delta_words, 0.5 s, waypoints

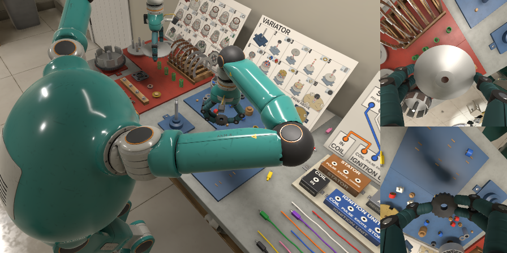R 127 675 698, 0 100 0, -98 0 20, 34, tips 0 -27 129, 12 24 131, -12 25 131. L -105 614 1032, 0 100 1, -3 1 -100, 104, tips 0 64 145, 12 -58 147, -12 -57 147. Base. Camera 1644, 3 71 70, 100 -4 0

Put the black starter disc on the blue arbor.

R left 149 up 18 away 87 ccw 25 close 15t500505498i500495499m500495499 L up 1 close 15t500480502i500517501m500516501 B500500500
